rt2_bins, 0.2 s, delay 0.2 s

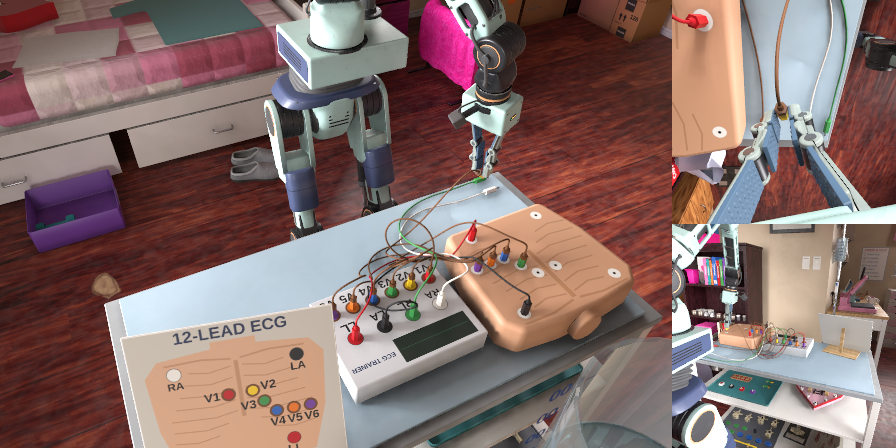R 487 122 180, -6 16 -99, -94 -33 1, 13. Base. Camera 1157 -542 860, -65 31 -69, 43 90 0

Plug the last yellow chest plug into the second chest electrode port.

0 151 128 135 103 122 139 255 128 128 128
